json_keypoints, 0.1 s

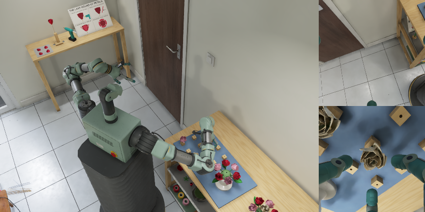R 447 -402 128, 2 -12 -99, 95 -30 6, 61, tips 0 -38 147, 33 19 147, -33 19 147. L 419 222 493, 65 -32 -69, -33 -94 13, 142, tips 0 82 147, 71 -41 147, -71 -41 147. Base. Camera -583 -760 1708, 54 39 -74, 56 -83 -4
{"right": {"points": [443.9, -387.9, 247.0, 408.3, -390.3, 125.6, 484.9, -414.6, 130.3], "thumb": [0.0, -38.1, 146.5], "index": [33.2, 19.1, 147.0], "middle": [-33.1, 19.4, 146.6]}, "left": {"points": [341.6, 261.1, 575.8, 392.4, 146.3, 503.5, 445.6, 297.9, 482.0], "thumb": [0.0, 82.0, 146.6], "index": [71.1, -41.0, 146.5], "middle": [-71.1, -41.0, 146.5]}, "base": [0.0, 0.0, 0.000]}

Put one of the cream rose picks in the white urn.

{"right": {"points": [443.6, -388.0, 244.7, 408.2, -390.6, 123.2, 484.5, -414.7, 128.0], "thumb": [0.0, -37.7, 146.5], "index": [33.2, 19.0, 147.0], "middle": [-32.8, 19.7, 146.5]}, "left": {"points": [341.5, 261.2, 575.7, 392.4, 146.5, 503.4, 445.6, 298.1, 482.1]}, "base": [-0.1, -0.1, 0.000]}
